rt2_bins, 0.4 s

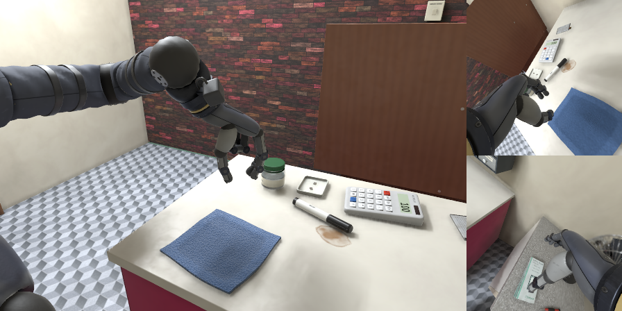R 562 78 240, 0 0 -100, 100 0 0, 96, tips 15 -12 123, 21 106 124, 4 106 125, -13 107 122, -28 104 102. L 403 515 113, -1 -4 -100, -55 -84 4, 33, tips 15 -23 124, 24 -71 125, 6 -71 125, -10 -40 66, -21 -39 59. Camera 654 75 376, -47 78 -41, 86 51 -2

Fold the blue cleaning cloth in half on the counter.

0 128 128 128 128 128 128 0 128 128 128 128 128 128 128 128 128 128 128 128 128 128 128 133 129 103 127 130 185 161 128 128 128 128 128 128 128 128 128 128 128 128 128 128 128
